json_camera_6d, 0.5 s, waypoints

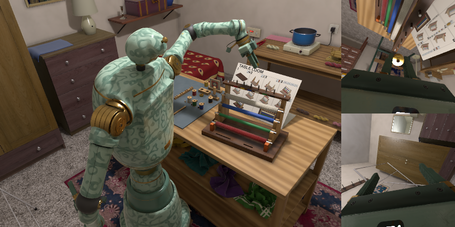R -463 357 1281, -54 -73 42, 16 40 90, 110. L 432 -249 1320, 53 82 24, 45 -51 73, 27. Base. Camera 1767, -7 -83 -56
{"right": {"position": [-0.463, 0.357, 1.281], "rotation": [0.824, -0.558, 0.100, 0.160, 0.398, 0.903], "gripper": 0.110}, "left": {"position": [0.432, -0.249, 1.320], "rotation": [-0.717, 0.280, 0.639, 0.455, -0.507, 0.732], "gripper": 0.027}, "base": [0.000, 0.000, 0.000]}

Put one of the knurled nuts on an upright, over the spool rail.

{"right": {"position": [-0.463, 0.357, 1.281], "rotation": [0.824, -0.558, 0.100, 0.160, 0.398, 0.903], "gripper": 0.110}, "left": {"position": [0.537, -0.224, 1.333], "rotation": [-0.941, 0.278, 0.192, 0.008, -0.550, 0.835], "gripper": 0.000}, "base": [0.000, 0.000, 0.000]}
